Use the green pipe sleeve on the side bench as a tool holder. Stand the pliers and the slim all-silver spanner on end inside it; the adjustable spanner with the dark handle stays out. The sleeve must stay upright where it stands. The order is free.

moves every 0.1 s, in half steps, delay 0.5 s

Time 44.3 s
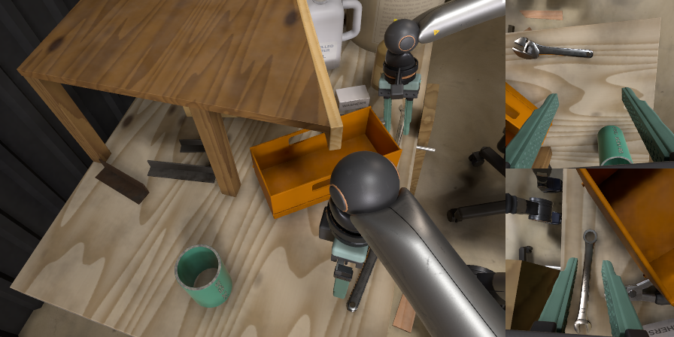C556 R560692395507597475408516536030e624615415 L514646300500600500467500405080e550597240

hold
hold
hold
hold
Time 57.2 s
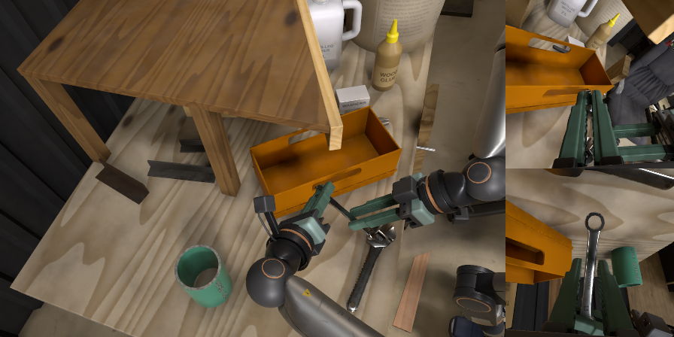C556 R522668330425566508478486404028e597598383 L511654340542537583574433493005e544630250

R539468505496506498500e522470512 L493498498500498500500
R544470522485520495500e529474523 L483494494501494504500
R541480542475534490500 L471490492503488506500
R534492555469544487500 L458484487502482509500
R528496564467548487500 L448476482502480511500
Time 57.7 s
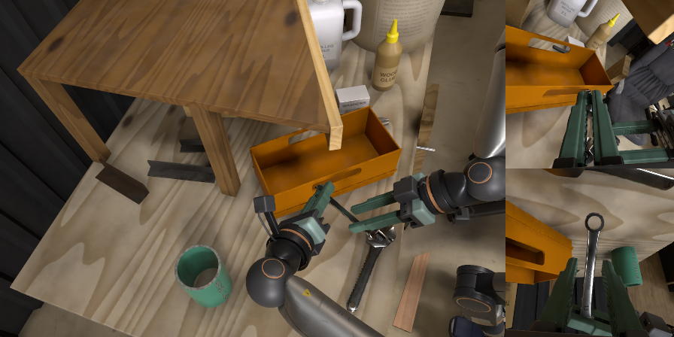C556 R524666329425566508477486404030e598597384 L511654340542537583574433493005e544630250

R528496566465552488500 L436468477502476514500
R528496566466552490503 L432460476502474517500e501472469
R527496568468552491500 L429452473502470520500e499468463
R527498568469554493500 L428446471500470524500e502464466
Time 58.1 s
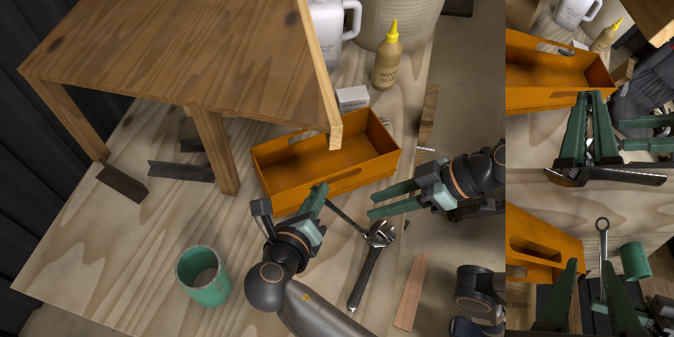C556 R533661335430570512460475412030e604594390 L506653339535537586576436496005e544629246

R526498571471554494500 L426444470499470525500
R526498571473554495500 L428446471497472524500
R525498569473554495500 L431448471496472525500
R522500569473556495503e538508527 L429450470496470528500
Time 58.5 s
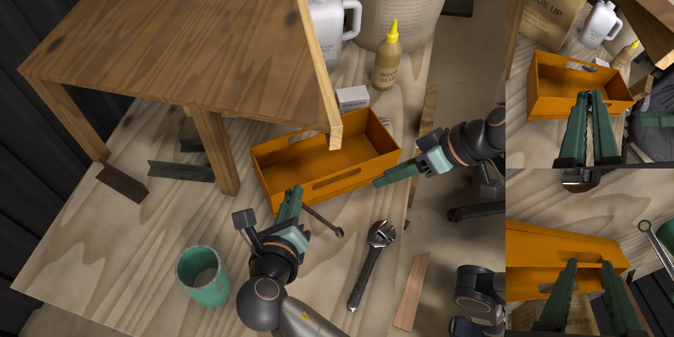C556 R539660350442580517429460443033e612596400 L492645334514539591583445510005e544624240

R522504569475556496500e537508526 L431454469496470528500
R522508569476556497500e536514524 L428460468495470527500
R521512568475558496500e533518524 L424470467493470528500
R518514565475558496500e529518520 L429484470493472525500
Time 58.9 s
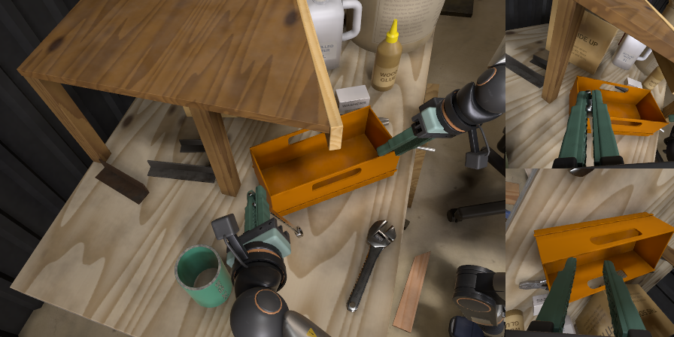C556 R545660365453586520412455486033e621599408 L476633327487540591587461530005e545616235

R518518562478556496500 L439496472495474521500
R517522560479556495503 L451506479495478515500
R514526557479558495500 L463510483495484513500
R512532554479558495500 L472512487497488508500
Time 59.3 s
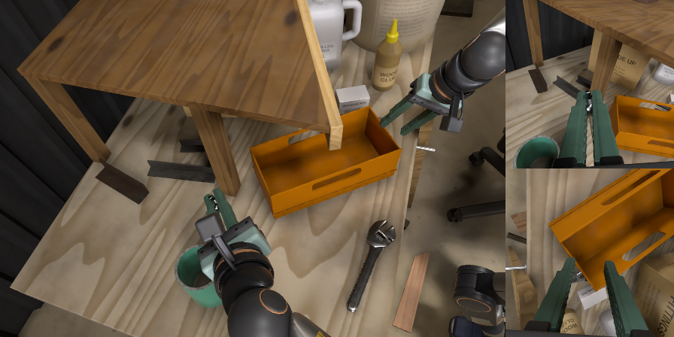C556 R550661380464591519415459533036e629602413 L461624320459538583585482550005e546611234

R510538550480556493500 L481512491497492506500
R509544549479558492500 L487508495497494503500
R506550546479558492500
R502550538482554492500e490516501
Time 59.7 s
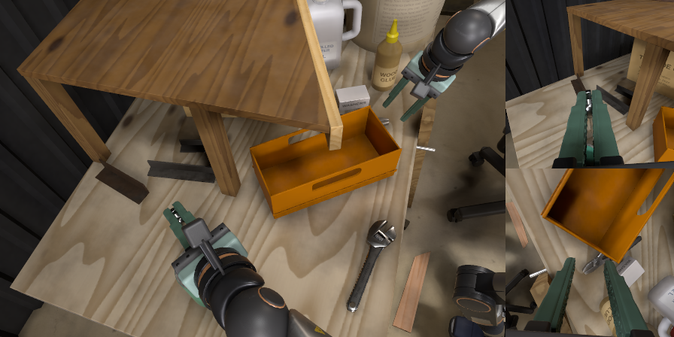C556 R553665394475596515437472572039e633606417 L448623315440533573576496565005e546611236

R501548531485546492500e485512498
R500540521489536494500
R502530514492526494500
R501516507496514496500
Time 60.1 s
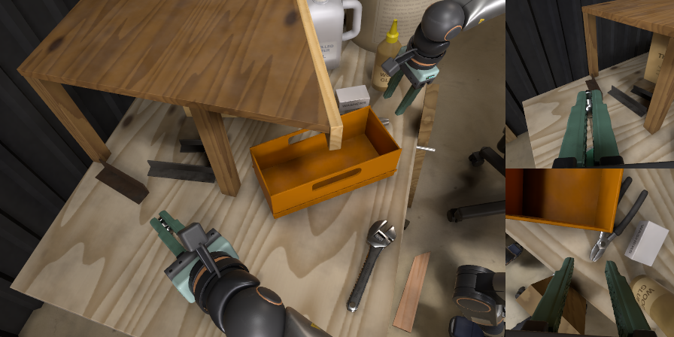C556 R556674405486599508474488596039e633611418 L445625313434533568572500569005e546612237

R500506503
hold
hold
L497514497501500499500
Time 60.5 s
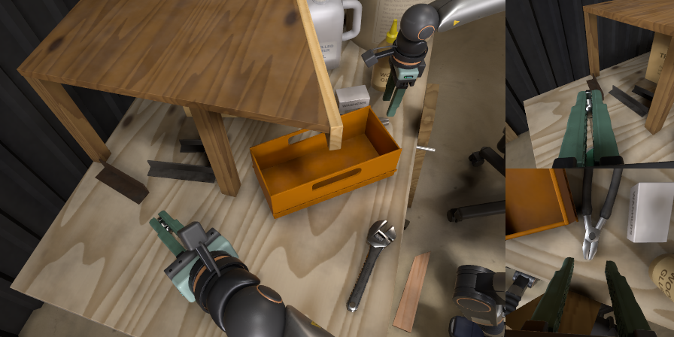C556 R556683411493600500505500600039e631614418 L445625313434533568572500569005e546611237

L493530493
L491552490503500497500
L491566490504500496500
L492572491506500495500
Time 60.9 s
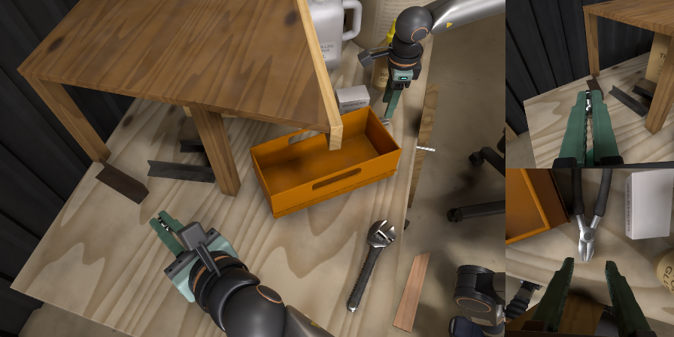C556 R556685412494600500509501600039e630614418 L445625313435533568572500569005e546611237

L492574491506500495500
L492574494506500495500
L493574495504500496500
L494564497503500494500
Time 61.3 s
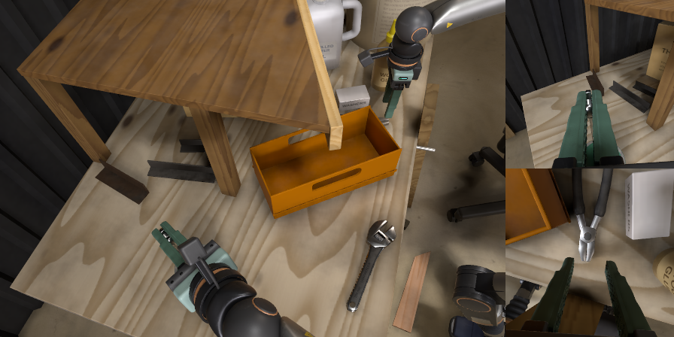C556 R556685412494600500509501600039e630614418 L443636311435533569572497569005e545618236

L496552498
L499538499503500497500
L497528497
L499518499
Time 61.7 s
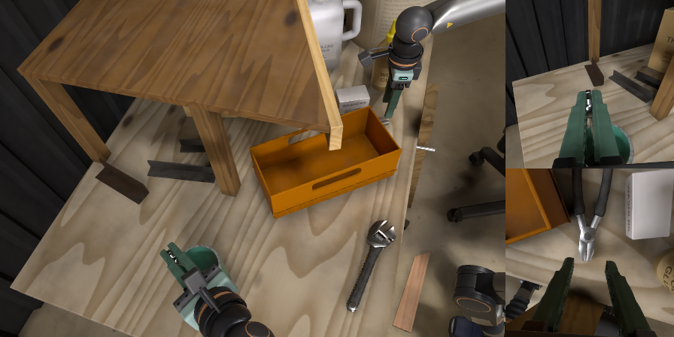C556 R556685412494600500509501600039e630614418 L441652310437532570572492569005e544629238

L499510501500502500529
L500504500
L500502500
hold
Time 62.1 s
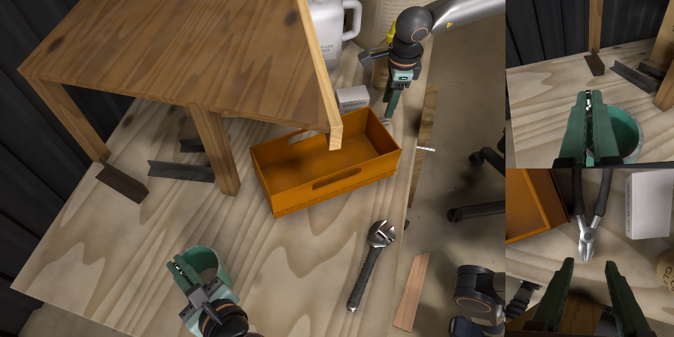C556 R556685412494600500509501600039e630614418 L440661309437533571572489569005e544635241

hold
hold
hold
hold
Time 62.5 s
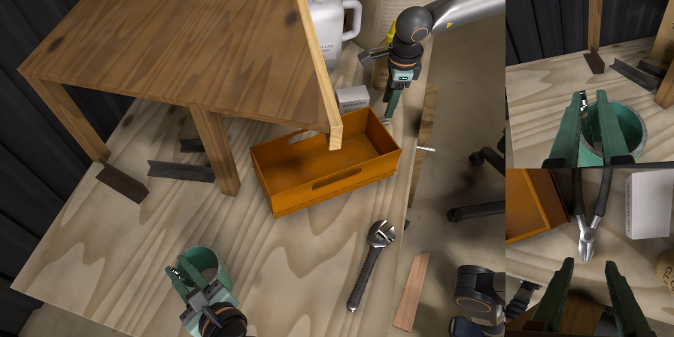C556 R556685412494600500509501600039e630614418 L440663309438532571572489568026e544636242

R496512498 L508496490
R493526495 L515490481
R492540494 L523488468
R490546495 L528486466
R493542498 L528486466
R496530498 L524488470
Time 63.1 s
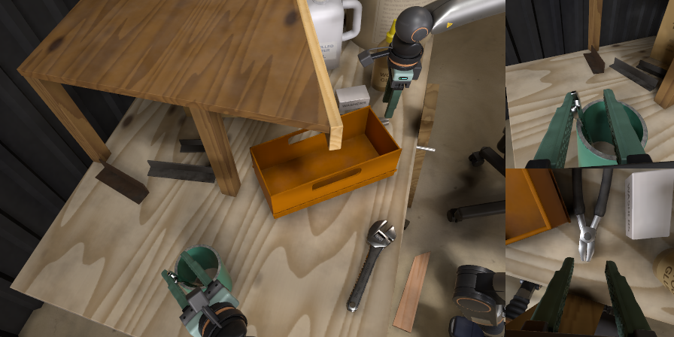C556 R556685412494600500509501600039e630615418 L441663309438533571572489568034e544636240

R497520500 L518492478
R500512500500500500494 L510496488
R500506500 L504500496499500499500
L501498499
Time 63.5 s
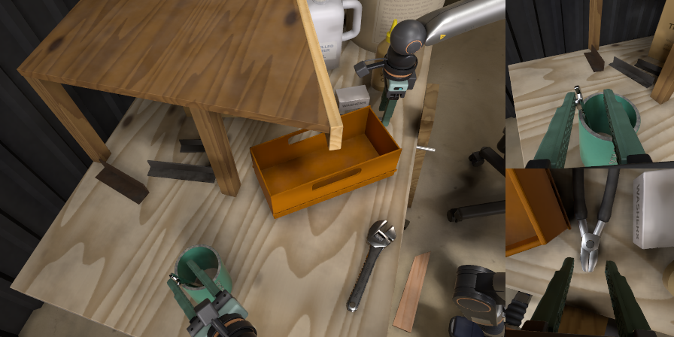C556 R554694411494600500509501600039e627618417 L446660302438532571572489568034e546632225

R500502497499500501494
hold
R500502497500500500494
hold
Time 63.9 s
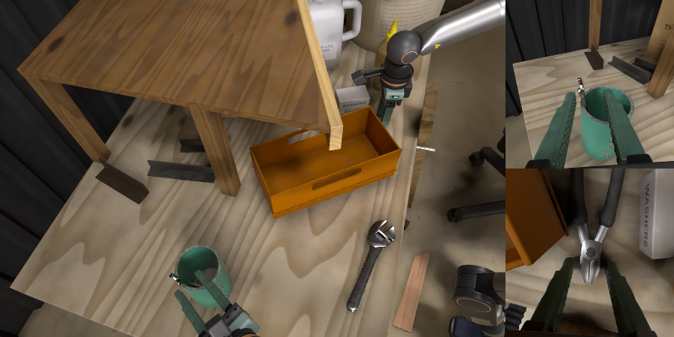C556 R553697411494600500509501600035e626619417 L449658298438533571572489568034e547630219

R499502499500500500494
hold
hold
R499500499 L503500500
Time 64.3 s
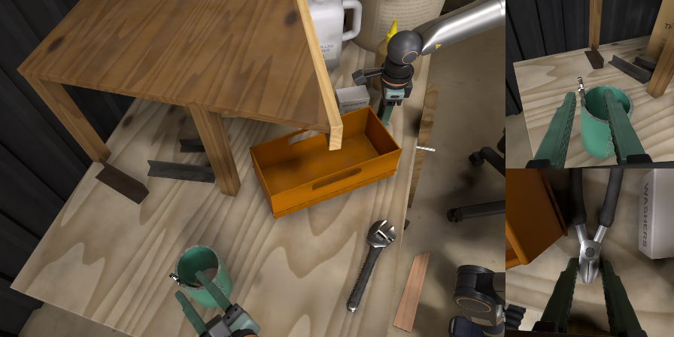C556 R553697411494600500509501600025e626619417 L449658298438533571572489568034e547630219

R499488499 L522498494500508503500
R499470499 L545494486501516507500
R499434499499498501500 L573490482501524513500
R499406499 L594484487499532517500e534514428
R500394500 L605480496499536517500e534514436
R499394501e505458493 L609478509501538518500
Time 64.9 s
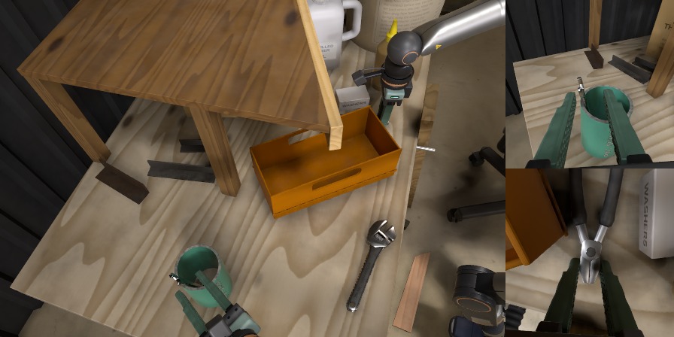C556 R553697411494600500510500600025e626619417 L450658298438533572573489568034e548630217

R499396501e502454490 L607478522500536521500
R499396499 L605476532500536521500
R500398500 L603478539503536521500
R499394501 L602476540506532522500
